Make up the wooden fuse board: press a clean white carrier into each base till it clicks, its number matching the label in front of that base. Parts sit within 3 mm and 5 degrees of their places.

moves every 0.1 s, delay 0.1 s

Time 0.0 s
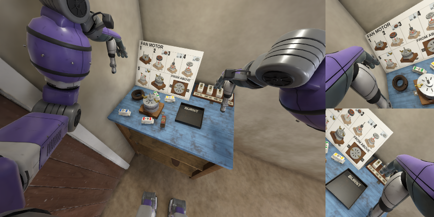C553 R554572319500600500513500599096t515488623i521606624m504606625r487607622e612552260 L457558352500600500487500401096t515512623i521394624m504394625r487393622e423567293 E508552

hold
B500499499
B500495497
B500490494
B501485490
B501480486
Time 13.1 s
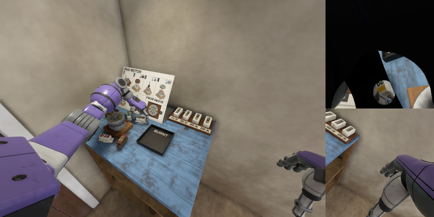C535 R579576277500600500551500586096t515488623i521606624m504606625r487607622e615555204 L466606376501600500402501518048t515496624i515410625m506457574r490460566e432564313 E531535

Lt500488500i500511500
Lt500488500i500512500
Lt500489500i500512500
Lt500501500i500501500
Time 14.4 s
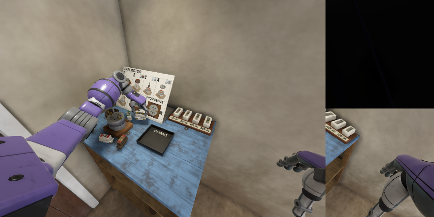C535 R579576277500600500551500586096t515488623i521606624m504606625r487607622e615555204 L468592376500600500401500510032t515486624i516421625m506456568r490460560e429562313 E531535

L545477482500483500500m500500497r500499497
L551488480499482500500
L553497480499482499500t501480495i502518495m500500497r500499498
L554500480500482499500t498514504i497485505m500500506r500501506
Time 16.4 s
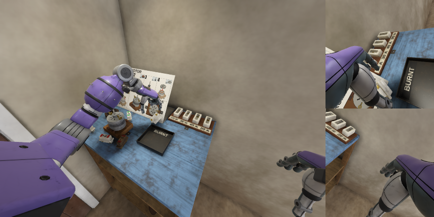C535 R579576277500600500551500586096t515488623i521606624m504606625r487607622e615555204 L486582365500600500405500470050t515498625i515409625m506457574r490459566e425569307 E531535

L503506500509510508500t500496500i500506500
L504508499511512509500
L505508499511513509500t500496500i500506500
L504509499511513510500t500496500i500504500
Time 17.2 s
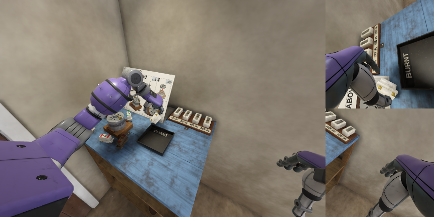C535 R579576277500600500551500586096t515488623i521606624m504606625r487607622e615555204 L488588366482593531402481499038t515490624i515417625m506457574r490459566e425569308 E531535

L503509499511513509500t501500500i500501500m500499500r500501500
L503509499511513509500t500499500i500497500
L503509499511513509500m500500501r500500501
L503509499511512509500
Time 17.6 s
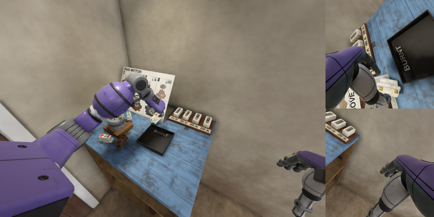C535 R579576277500600500551500586096t515488623i521606624m504606625r487607622e615555204 L489591366477584549406467512036t515488625i515419625m506456574r490460566e424569307 E531535

L503509500511512509500
L503509500511513509500
L503509499511513509500
L502510499511513509500
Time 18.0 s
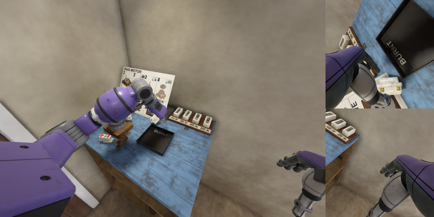C535 R579576277500600500551500586096t515488623i521606624m504606625r487607622e615555204 L490595366477571566415452522036t515488625i515418625m506456574r490460566e423570306 E531535

L502510500511512509500
L503512501508509507500
L504513501504505504500
L503510501
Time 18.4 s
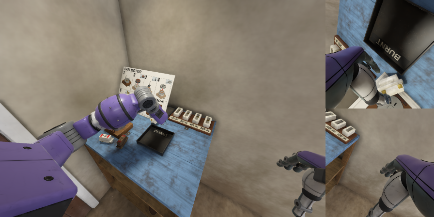C535 R579576277500600500551500586096t515488623i521606624m504606625r487607622e615555204 L491599367480560578425440527036t515488625i515417625m506456574r490460566e422571305 E531535

hold
hold
hold
L499505507502498501500
L497510514503496503500
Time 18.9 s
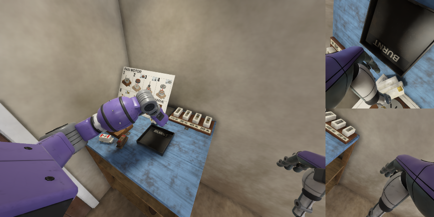C535 R579576277500600500551500586096t515488623i521606624m504606625r487607622e615555204 L492601367480559578426439527036t515488625i515417625m506456574r490460566e423571305 E531535

L497512517
L497510515501499501500
L497508511
L498506508
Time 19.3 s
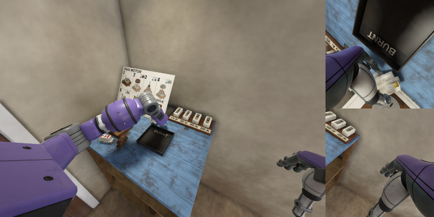C535 R579576277500600500551500586096t515488623i521606624m504606625r487607622e615555204 L490605374476556579427436523036t515488625i515417625m506456574r490460566e425573305 E531535

L499503504
hold
hold
Lt500497500i500503500
Lt500491500i500509500
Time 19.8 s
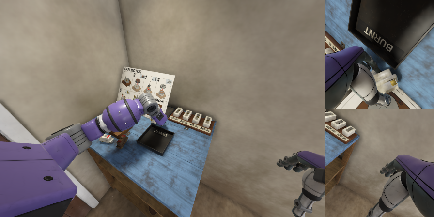C535 R579576277500600500551500586096t515488623i521606624m504606625r487607622e615555204 L490606375476556579426436523036t515488625i515418625m506456574r490460566e425573305 E531535

Lt500497500i500502500
Lt501490499i501509499m500500498r500500499
Lt500498500i500503500m499500500r500500501
Lt500496500i500504500m500500501r500500501
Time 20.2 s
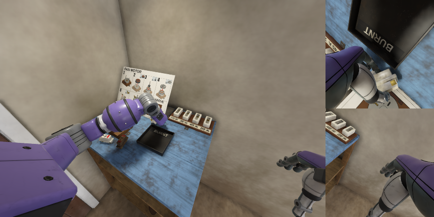C535 R579576277500600500551500586096t515488623i521606624m504606625r487607622e615555204 L490606375476556579427436523026t515481624i515424625m506456573r490460566e425573305 E531535

Lt500494499i500506499m500500501r500501500
Lt501484497i501515497m500500497r500500497
Lt502475494i503524494
Lm500500497r500500497
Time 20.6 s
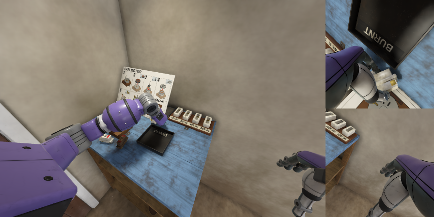C535 R579576277500600500551500586096t515488623i521606624m504606625r487607622e615555204 L490606375476556579427436523024t515480624i515426625m506456572r490460564e425573305 E531535

L500498500t502475494i503525494m500500497r500500497
L500490499t502475493m500500497
L501480498499499500500m500500497r500500497
L503471494495497498500m500500497r500500497
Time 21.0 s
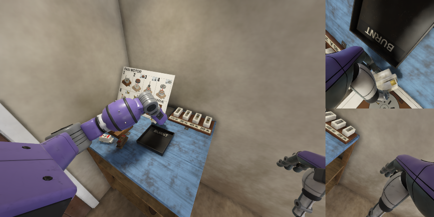C535 R579576277500600500551500586096t515488623i521606624m504606625r487607622e615555204 L490602375476557579426436523023t515479624i515426625m506456568r490460561e426571306 E531535

L507469490490495497500t502477494i503524494m500500497
L514474483486493496500t502479495i503523494m500500497r500499497
L521483477484492495500t502480495i503522494m501500497
L524493473483492495500t501481495i502521495
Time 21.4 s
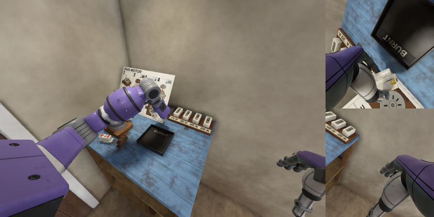C535 R579576277500600500551500586096t515488623i521606624m504606625r487607622e615555204 L495593368473571565421445527023t515479624i516425625m506456565r490459557e432569311 E531535

L525497473482492495500t501481496m500499498r500499499
L525500473482491495500i502520495
L525501473483491495500r500499499
L524501474483492495500
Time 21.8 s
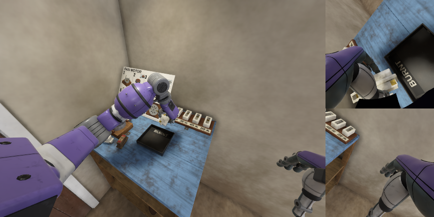C535 R579576277500600500551500586096t515488623i521606624m504606625r487607622e615555204 L505593356472586542414459529024t515480624i515426625m506455563r490458556e442571312 E531535

L524502473482492495500e519503501
L525503473482491495500e514501502
L524503474483491495500t501479495i502520495r500499500e513503500
L524503474483492495500
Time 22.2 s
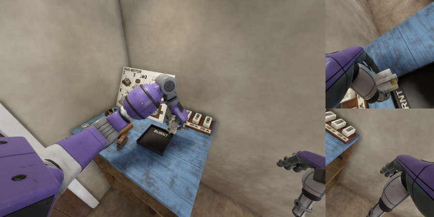C535 R579576277500600500551500586096t515488623i521606624m504606625r487607622e615555204 L516594343476596515408472526024t515480624i515426625m506455563r490458556e449572313 E531535

L523504474483492495500
L522508475483492495500
L522512476483491495500
L518520480484492495500
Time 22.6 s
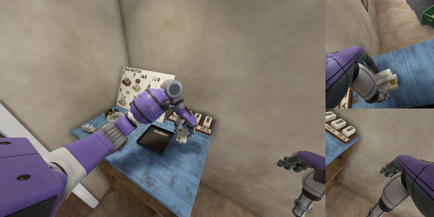C535 R579576277500600500551500586096t515488623i521606624m504606625r487607622e615555204 L526598332482598489403485520024t515480624i515426625m506455563r490457556e455577310 E531535

L513527485486493495500
L507528492491496497500
L503524497
L501514499
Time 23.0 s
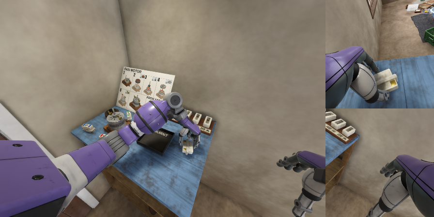C535 R579576277500600500551500586096t515488623i521606624m504606625r487607622e615555204 L530608327488596474402492516024t514480624i515426625m506455563r490457556e456583306 E531535

hold
hold
hold
L499500501
L500502501
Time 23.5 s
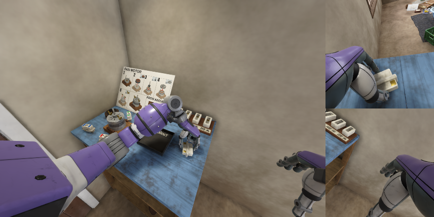C535 R579576277500600500551500586096t515488623i521606624m504606625r487607622e615555204 L530610327488596475402492516024t514480624i515426625m506455563r490457556e456584305 E531535

L500503500
L500503499
L500502500
L500502500
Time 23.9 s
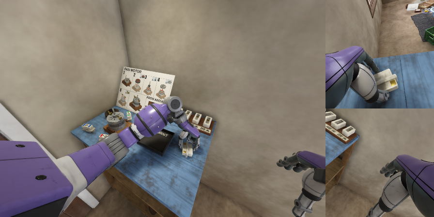C535 R579576277500600500551500586096t515488623i521606624m504606625r487607622e615555204 L530611327488596475402492516024t514480624i515426625m506455563r490457556e456584305 E531535

L500502500
L500502500
L500502500
L500503500
L500500500
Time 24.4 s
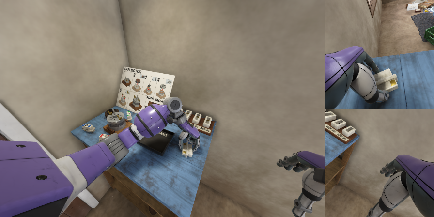C535 R579576277500600500551500586096t515488623i521606624m504606625r487607622e615555204 L530611327488596475402492516024t515480624i515426625m506455563r490457556e456585305 E531535

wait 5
Lt501489498i501510498
Lt499500500i500501500
Lt500501500i500499500
Lt500502500i500499500
Lt500502500i500498500
Lt500502500i500498500
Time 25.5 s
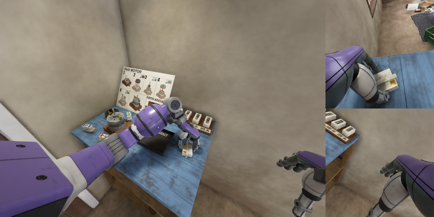C535 R579576277500600500551500586096t515488623i521606624m504606625r487607622e615555204 L530611327488596475402492516028t514483624i515424625m506455563r490457556e456584305 E531535

Lt500508500i500491500m500501504r500502504
Lt500513500i500487500m500502507r500501505
Lm500502508r500501505
Lm500500506r500501505
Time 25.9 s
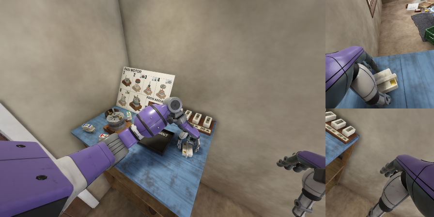C535 R579576277500600500551500586096t515488623i521606624m504606625r487607622e615555204 L530612327488596475402492516044t514494625i515412625m506457569r490458560e456585305 E531535

Lt501503500m500499505r500501505
Lr500501504
L500496500
L500488500
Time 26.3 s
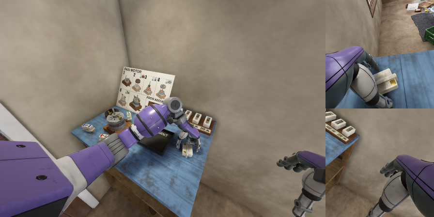C535 R579576277500600500551500586096t515488623i521606624m504606625r487607622e615555204 L530611327488596475402492516049t515497625i515410625m506457574r490459565e456584305 E531535

L500480500
L500473500
L500477500502496499500
L500487499507490499500
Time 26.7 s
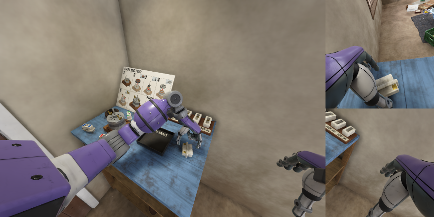C535 R579576277500600500551500586096t515488623i521606624m504606625r487607622e615555204 L530602327489596476401492514049t515497625i515410625m506456574r490459566e456582307 E531535

L500497498510485499500
L500499498511484499500
L500499498511484499500
L501500497511484500500
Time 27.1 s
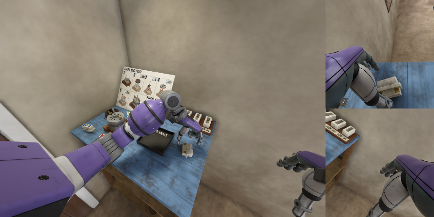C535 R579576277500600500551500586096t515488623i521606624m504606625r487607622e615555204 L530601327494599489401493491049t515497625i515410625m506456574r490459566e450585304 E531535

L501500497511484501500
L502500498511484501500
L502499498511484502500
L502500497511484503500
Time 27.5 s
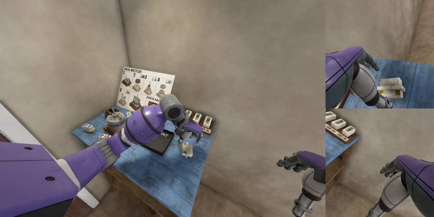C535 R579576277500600500551500586096t515488623i521606624m504606625r487607622e615555204 L531601327493600503406494467049t515497625i515410625m506456574r490459566e449587302 E531535

L502500498511484504500
L502500498511484504500
L503499498511484505500
L503500498510484506500
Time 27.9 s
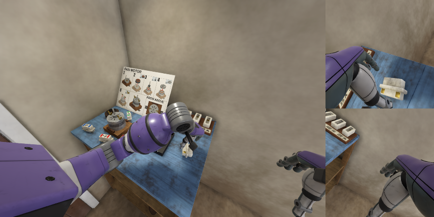C535 R579576277500600500551500586096t515488623i521606624m504606625r487607622e615555204 L531600326485597516417496445049t515497625i515410625m506456574r490459566e453589301 E531535

L503500499509484506500
L503500499509484507500
L503500498509485507500
L503500498508486507500
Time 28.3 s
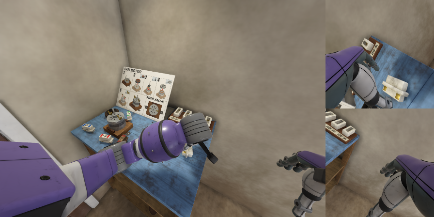C535 R579576277500600500551500586096t515488623i521606624m504606625r487607622e615555204 L532600326471593523432497427049t515497625i515410625m506456574r490459566e463589301 E531535

L505500498506488506500e514472522
L505500498505490506500e508438546
L500500501505489507500e509425547
L498501502503489506500e515436530
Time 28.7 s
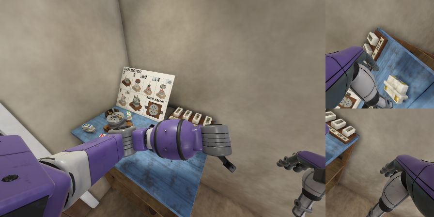C535 R579576277500600500551500586096t515488623i521606624m504606625r487607622e615555204 L533600326459587526445499417049t515497625i515410625m506456574r490459566e468569314 E531535

L501501501503488506500e524441518
L502501500504486508500e534444509
L502500500504484510500e540450500
L503500500504483510500e540459493
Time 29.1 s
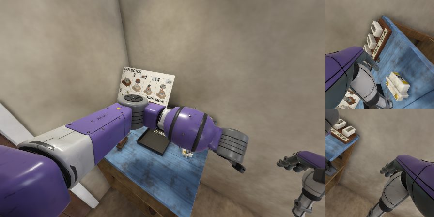C535 R579576277500600500551500586096t515488623i521606624m504606625r487607622e615555204 L533600326444580522462499407049t515497625i515410625m506456574r490459566e481546319 E531535

L503499501504484510500e538469488
L503500501503484511500e537477484
L503500501502488508500e529486486
hold
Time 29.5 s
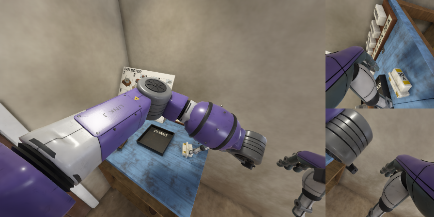C535 R579576277500600500551500586096t515488623i521606624m504606625r487607622e615555204 L533600326430570511484500401049t515497625i515410625m506456574r490459566e495536313 E531535

L500500500500499501500
L499500499500500500500
L500500499
hold
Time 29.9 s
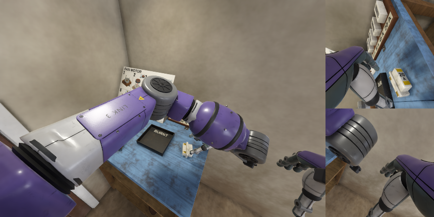C535 R579576277500600500551500586096t515488623i521606624m504606625r487607622e615555204 L533600326429570511485500401049t515497625i515410625m506456574r490459566e496536313 E531535

L500505500e501497499
L500512500e505499497
L501519499e508503495
L501524499
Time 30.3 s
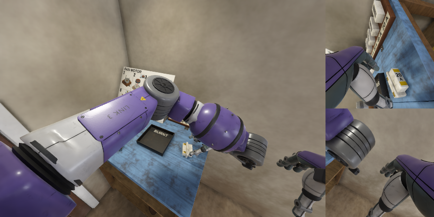C535 R579576277500600500551500586096t515488623i521606624m504606625r487607622e615555204 L533604326429570511485500401049t515497625i515410625m506456574r490459566e498536312 E531535

L501522500
L500519500
L500511500
hold
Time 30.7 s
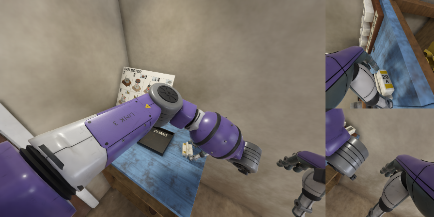C535 R579576277500600500551500586096t515488623i521606624m504606625r487607622e615555204 L533612325429570511485500401049t515497625i515410625m506456574r490459566e499541310 E531535

hold
Li500502500
Lt500495500i500507500
Lt500489500i500513500
Lt500489500i500513500
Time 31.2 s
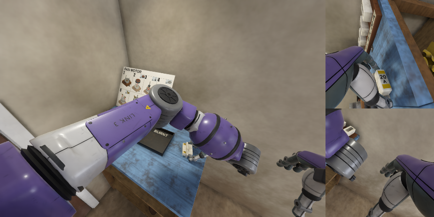C535 R579576277500600500551500586096t515488623i521606624m504606625r487607622e615555204 L534612325429570511485500401041t515493625i515416625m506456574r490459566e499541310 E531535

Lt500490500i500504501
Lt500501500i500501500
Lt500491499i501511499m500500499r500500499
Lt501483498i502522496m500500497r500500497
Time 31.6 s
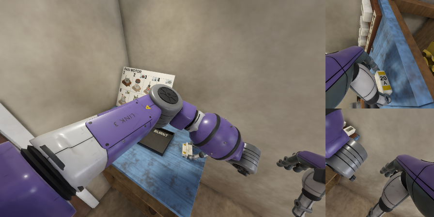C535 R579576277500600500551500586096t515488623i521606624m504606625r487607622e615555204 L534612325429570511485500401035t515489625i515421626m506456574r490459565e499541311 E531535

Lt501475496i503526495
L500495500m500500497r500500497
L500488500t502473495i503526494m500500497r500500497
L500478500m500500497
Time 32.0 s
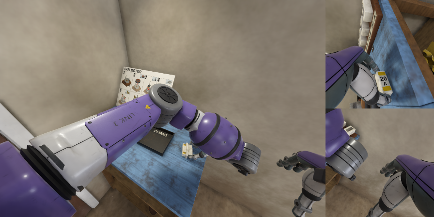C535 R579576277500600500551500586096t515488623i521606624m504606625r487607622e615555204 L534610325429570511485500401033t515488625i515423625m506456570r490459562e499540311 E531535

L500470500m500500497r500500497e497477503
L500474501499500495500m500500497r500499497e495472504
L500484501498500488500e486475508
L498494502497500483500m500500497r500499498
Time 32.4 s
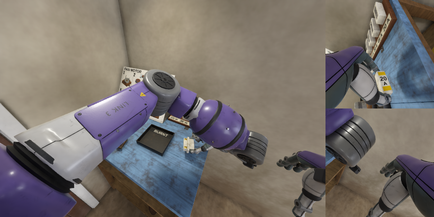C535 R579576277500600500551500586096t515488623i521606624m504606625r487607622e615555204 L534601326435575510484500401033t516487625i514423625m506456566r490459558e495530313 E531535

L498496503497500481500
L499497503497500481500t501473495m500499497r500499498
L499497502496500481500
L499497502496500480500
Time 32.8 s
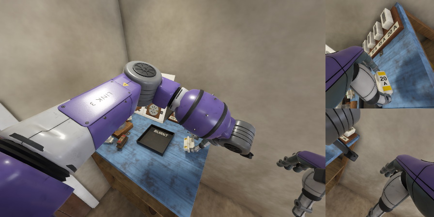C535 R579576277500600500551500586096t515488623i521606624m504606625r487607622e615555204 L534600326458591507484500401033t516487625i514423625m506455563r490458556e483528319 E531535

L498498503497499480500e466498510
L498498503497499480500
L498498502496500481500e462508508
L498498502496500481500
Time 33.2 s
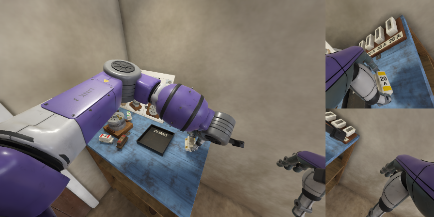C535 R579576277500600500551500586096t515488623i521606624m504606625r487607622e615555204 L535600327485599502485500401034t516487625i514423625m506455563r490457556e468529322 E531535

L498499503497500481500
L498499503497500480500
L498499503497500480500
L497499502496500481500
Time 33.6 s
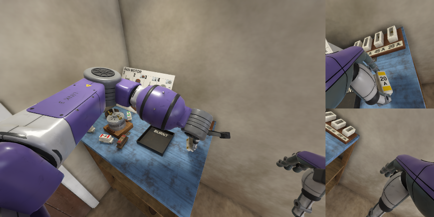C535 R579576277500600500551500586096t515488623i521606624m504606625r487607622e615555204 L535599328514599498485500401034t516487625i514423625m506455563r490457556e453534323 E531535

L498499502496500481500e466509497
L498499503497500480500
L498500503497500480500
L498500502497500480500
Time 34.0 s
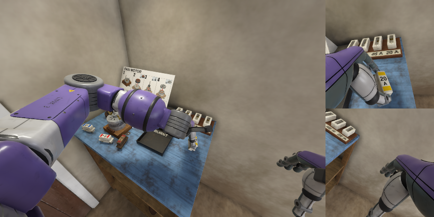C535 R579576277500600500551500586096t515488623i521606624m504606625r487607622e615555204 L535598329540591494485500401034t515487625i514423625m506455563r490457556e439538321 E531535

L498500502497500481500
L498500502497500481500
L498501503496500480500
L499501503496500480500e478514489
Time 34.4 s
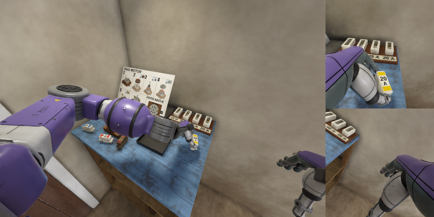C535 R579576277500600500551500586096t515488623i521606624m504606625r487607622e615555204 L535598330564576490484500401034t515487625i514423625m506455563r490457556e428545317 E531535

L499501503497500480500
L499507502498500485500
L499517500
L500520500
